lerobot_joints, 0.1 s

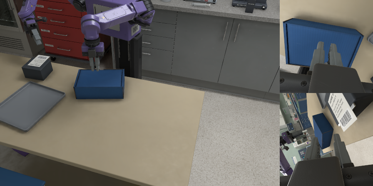R joints 162 40 -3 114 59 -47 -18, 529 -207 1008, 44 80 -41, -19 -36 -91, 30. L joints 130 28 45 60 -19 -105 81, 625 285 1040, 6 3 -100, 50 -87 0, 12. Torso joints 661. Base. Camera 1384 953 1716, -67 -37 -64, -49 87 0
{"right_j1.pos": 162.5, "right_j2.pos": 40.1, "right_j3.pos": -2.6, "right_j4.pos": 114.3, "right_j5.pos": 59.5, "right_j6.pos": -46.6, "right_j7.pos": -17.7, "right_grip.pos": 32, "left_j1.pos": 130.0, "left_j2.pos": 27.6, "left_j3.pos": 44.7, "left_j4.pos": 60.5, "left_j5.pos": -18.6, "left_j6.pos": -104.7, "left_j7.pos": 81.2, "left_grip.pos": 13, "t1.pos": 661.2, "forward.pos": 0.0, "left.pos": 0.0, "turn_left.pos": 0.0}

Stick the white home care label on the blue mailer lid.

{"right_j1.pos": 162.7, "right_j2.pos": 39.9, "right_j3.pos": -3.4, "right_j4.pos": 114.3, "right_j5.pos": 60.8, "right_j6.pos": -46.3, "right_j7.pos": -18.1, "right_grip.pos": 32, "left_j1.pos": 130.1, "left_j2.pos": 27.6, "left_j3.pos": 44.7, "left_j4.pos": 60.5, "left_j5.pos": -18.6, "left_j6.pos": -104.7, "left_j7.pos": 81.2, "left_grip.pos": 13, "t1.pos": 661.3, "forward.pos": 0.0, "left.pos": 0.0, "turn_left.pos": 0.0}
